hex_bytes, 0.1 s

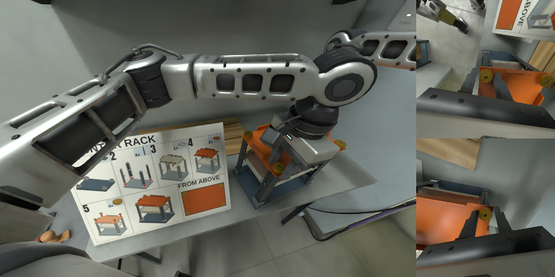R 327 279 395, 0 100 0, 70 0 71, 37. L 171 280 192, 0 100 0, -25 0 97, 37. Base. Camera 508, 0 69 72, 100 0 0

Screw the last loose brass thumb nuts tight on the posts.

7FD7F77F97FE80A533A8E8008008007FF7FD545A8E800800800
